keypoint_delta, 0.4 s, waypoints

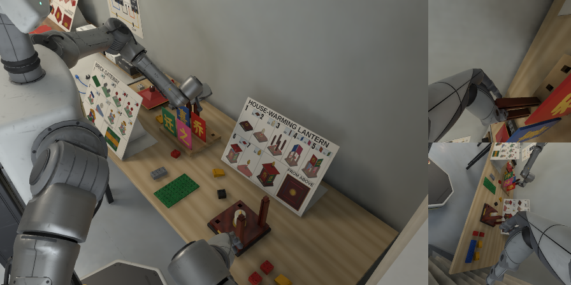R 52 698 348, 52 85 -4, -17 15 97, 104, tips 9 -10 133, 25 112 135, 7 113 135, -11 113 131. L -72 879 1267, -39 80 46, -76 0 -65, 15, tips 15 -29 134, 16 -73 135, 7 -47 80, -11 -44 71. Base. Camera 1031, 1 67 74, 100 -1 0

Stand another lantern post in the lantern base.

R500500500500500500500500500t500500500i500500500 L500500500508499507491499493t501493500i500508500m500500500r500500500 B500500500
